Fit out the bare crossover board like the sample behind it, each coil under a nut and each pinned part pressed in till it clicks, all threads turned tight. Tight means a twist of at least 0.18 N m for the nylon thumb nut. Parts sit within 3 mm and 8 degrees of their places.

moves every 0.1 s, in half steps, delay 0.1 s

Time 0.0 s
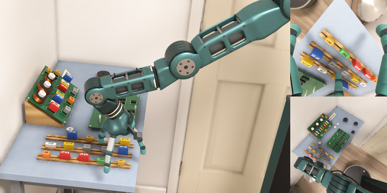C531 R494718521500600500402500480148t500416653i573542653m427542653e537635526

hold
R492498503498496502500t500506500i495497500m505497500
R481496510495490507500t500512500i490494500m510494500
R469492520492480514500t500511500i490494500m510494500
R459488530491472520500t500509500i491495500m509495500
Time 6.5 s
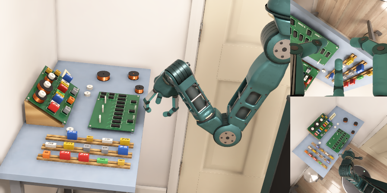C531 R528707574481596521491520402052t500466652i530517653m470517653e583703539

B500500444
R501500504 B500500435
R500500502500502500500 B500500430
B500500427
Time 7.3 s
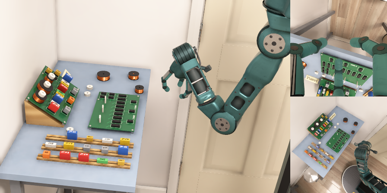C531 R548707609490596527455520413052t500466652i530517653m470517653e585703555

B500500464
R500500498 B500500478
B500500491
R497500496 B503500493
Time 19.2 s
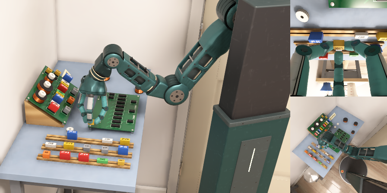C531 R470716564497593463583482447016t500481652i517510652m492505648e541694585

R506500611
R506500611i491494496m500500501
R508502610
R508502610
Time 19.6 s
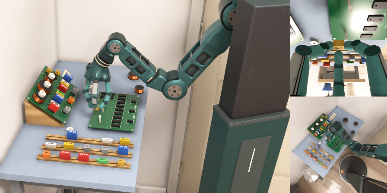C531 R472716588497593462583481447016t500481652i517510652m492505648e543695596

R506500611
R506498611
R507502604
R507518584
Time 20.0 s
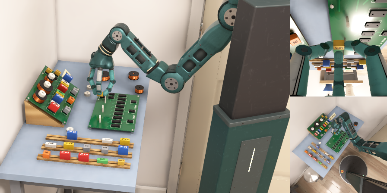C531 R474716612497593462583481447016t500481652i517510653m492505649e543694607

R505532560
R502536532
R500532510
R500520500i491493496
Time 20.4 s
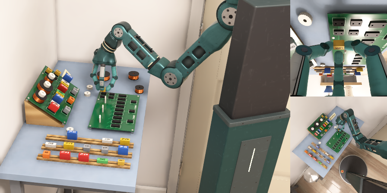C531 R475721626498592462583481448016t500481652i517510653m492505649e544693612

Ri491493496
Ri491493496
Ri491493495
Ri491493495
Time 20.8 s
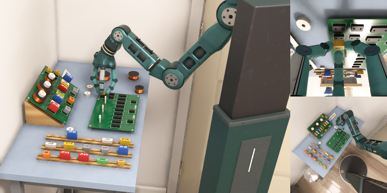C531 R475724626497593462583481447016t500481652i517510653m492505649e545694612

R500502500i491493495
R502504500i491493496
R502506500i491493496
R500508500i491493496
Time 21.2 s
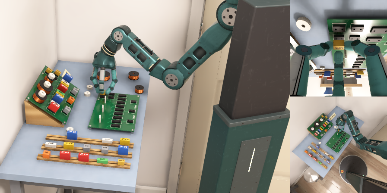C531 R475724626497593462583481447016t500481652i517510653m492505649e545694612

R500508500i491493495
R500506500i491493495
Ri491493495
Ri491493496
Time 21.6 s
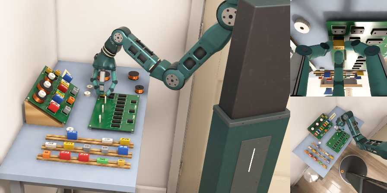C531 R475726626498593462583481447016t500481652i517510653m492505649e546694612

Ri491493496
Ri491493496
Rt500511495i488491493m504498497
Rt500520490i477485485m514492490
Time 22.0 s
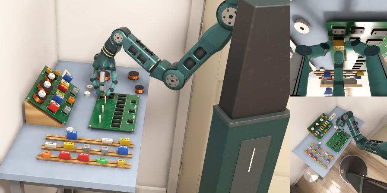C531 R475726626497593462583481447016t500481652i517510653m492505649e546694612

R500502500t500529483i466479473m523486480
R502504500t500529482i465478472
R502506500t500530482i465478472m516491487
R502510502t500529482i466478472m516491488
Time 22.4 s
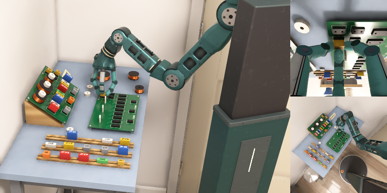C531 R475726626497593462583481447009t500482652i517510652m499501644e546695611

R502514502t500528483i466478473
R502520502i466478474m515491489
R502524502i467478473
R502524502m517490486
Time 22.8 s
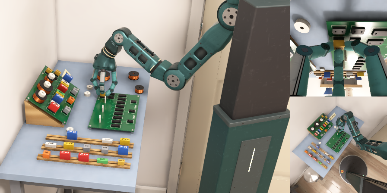C531 R475726626496593463583482447009t500483652i516510652m498501644e546695611

hold
R500518502
R500512502
R500506502
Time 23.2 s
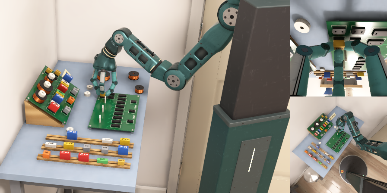C531 R475726626496593463583482447009t500483652i516510652m499501644e546695611

R500502502
R500500502
hold
hold
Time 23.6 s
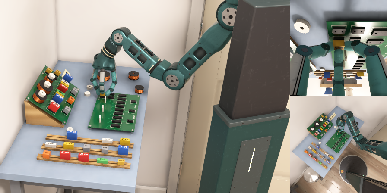C531 R475726626497593462583481447009t500482652i516510652m499501644e546695611

hold
R500500502
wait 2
R500506502
R502514502
R502522502
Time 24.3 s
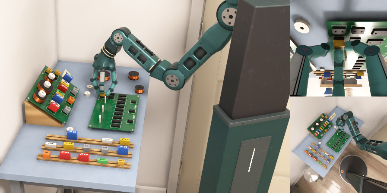C531 R475726626497593462583481447009t500482652i516510652m499501644e546695612

R502528500
R502530502
R502528502
R502518502t500529482i464479472m518490486
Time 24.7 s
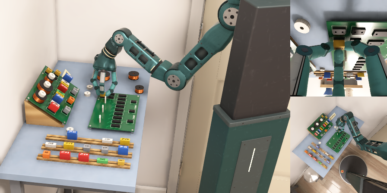C531 R475726625496593463583482447009t500483652i516509652m498501643e546695611

R500510502t500530482i464479471m519489485
R500504502
R500500502
R500498502
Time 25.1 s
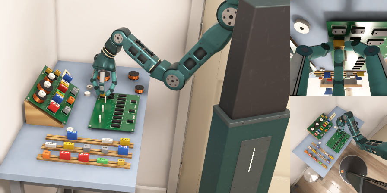C531 R475726626497593462583481447009t500483652i516509652m499501644e546695611

Rt500529482i465480472m518490485
hold
Rt500528483i466480474m516491486
hold
hold
R500498502t500527484i467481475m516491487
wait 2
Rt500514493i482489490m508495494
R500500502t500501500i499500500m501500500
Rt500499500i501500500m499500500
R500500502t500499500i501501500m498501500
Rt500499499i501501499m498501500
Rt500498499i502501499m497502500
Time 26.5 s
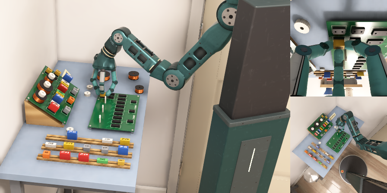C531 R475726626497593462583481447013t500480653i519511653m498501644e546695611

R500498502t500495499i504502499m489506504
R500494500t500494500m486508506
R500482500t500497500i502501500m486508506
R501466496m490506504
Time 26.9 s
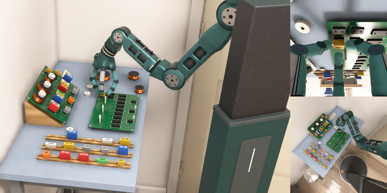C531 R475725626497593462583481447028t500474652i522513652m487507649e546694612

R503452485i499500500
R506450468
R515468438m498501501
R522492410
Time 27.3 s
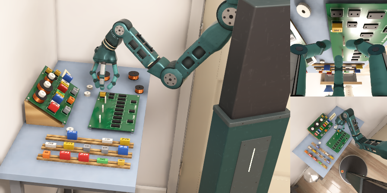C531 R476715621497593463583482447033t500474652i522513652m480512651e543693611

R526504400t500501501
R526504398
R524504398
R524506398
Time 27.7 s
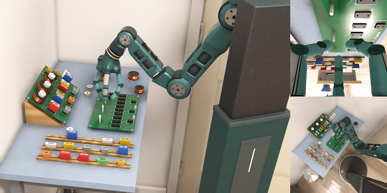C531 R481716599497593463583482447033t500475653i522512652m479512652e548698601

R524506398
R526504398
R524504400
R524504400
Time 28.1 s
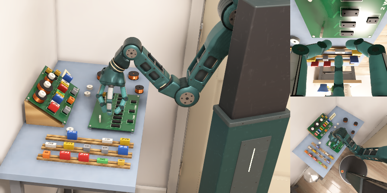C531 R486717577497593463583481447033t500475653i522512652m479512652e554701592

R524504398
R526504398
R526506398
R524504400
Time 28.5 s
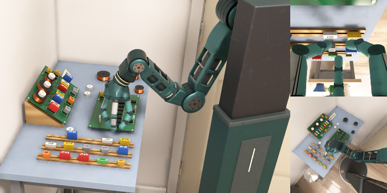C531 R491718555497593463583481447033t500475653i522512652m479512652e557701584

R524504400
R525504402
R520504411
R517504426
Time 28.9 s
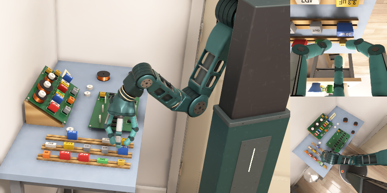C531 R496719533497593463583481447033t500475653i522512652m479512652e558700576

R512510453
R506518477
R503514493
hold
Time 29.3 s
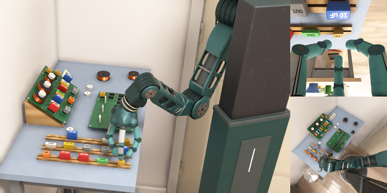C531 R498722524497593463583481447033t500475653i522512652m479512652e558699571

hold
R500514500
R500528500
R498534500
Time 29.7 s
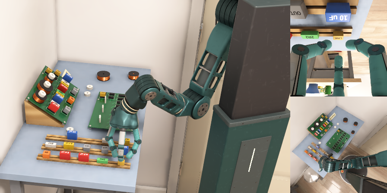C531 R498724524498593463583481447033t500475653i522512652m479512652e559700572

R498530500
R500518500
hold
hold
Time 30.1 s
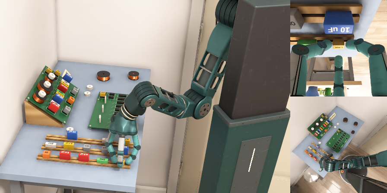C531 R498729524498593463583481447033t500475653i522512652m479512652e561701573

Rt500504499i498499500m502499500
R500500502t500506499i494496500m507496500
Ri491495500m508495500
Rt500504500i496498500m504498500
Rt500501500i499499500
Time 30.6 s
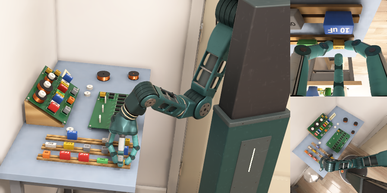C531 R498729525497593462583481447022t500479652i518510653m485509652e561701573

Rt500504498i496497497m503498498
Rt500507497i491495495m507496496
Rt500507497i490494495m507496496
Rt500507497m505497497
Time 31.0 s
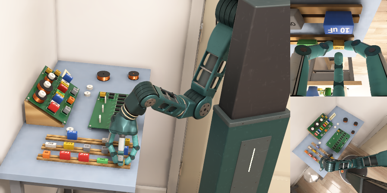C531 R498729525497593463583481447018t500480652i517510652m489506650e561701573

hold
Rm501499500
R500498502
R500496502
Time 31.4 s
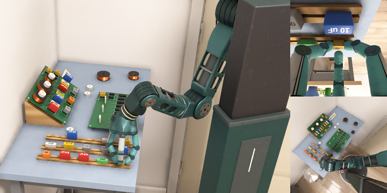C531 R498729525497593463583481447015t500480652i517510652m493504648e561701573

R500492500
R500488500
R500488500
R500490500
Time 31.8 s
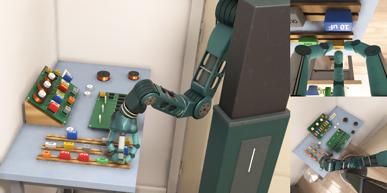C531 R498727525497593462583481447015t500480652i517510652m493504648e560701573

hold
R500498500
hold
hold
R500482500
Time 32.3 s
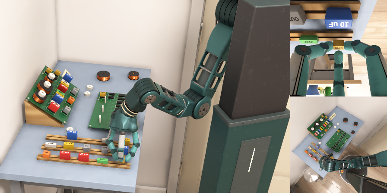C531 R498726525497593463583481447015t500480652i517510652m493504648e560700573

R499462504
R496452521
R494452546
R490470575
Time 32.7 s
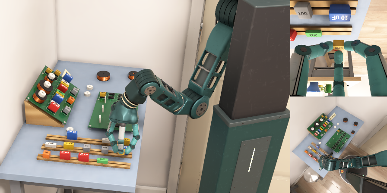C531 R497718528497593462583481447015t500480652i517510652m493504648e558699572

R486490600
R486500610
R486500610
R484500611
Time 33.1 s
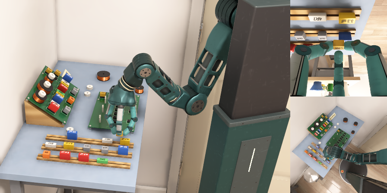C531 R495715549497593462583481447015t500480652i517510652m493504648e557701580

R484502609
R484500609
R484500611
R484500611
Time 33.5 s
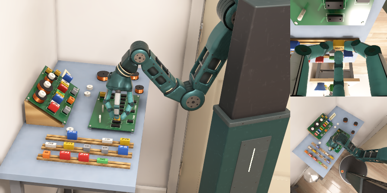C531 R492715573498592462583481447015t500480652i517510652m493504648e557702589

R484500611
R484500609
R486500608t500507497i492494496
R486500608
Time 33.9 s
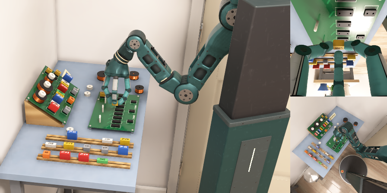C531 R488716597498592462583481447015t500480652i517510652m493504648e555701598

R486500608
R484500609
R485502605
R487516586
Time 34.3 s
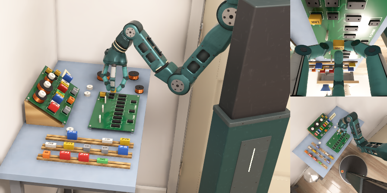C531 R485716621498592462583480448015t500480652i517510652m493504648e550698608

R491530561
R496536533i492494496
R500532510i492494496
R502520498i492494497
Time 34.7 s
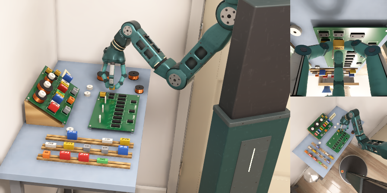C531 R484722632498592462583480448015t500480652i517510652m493504648e549696614

Ri492494497
Ri492494496
Ri492494496
Ri492494496
R500502500i492494496
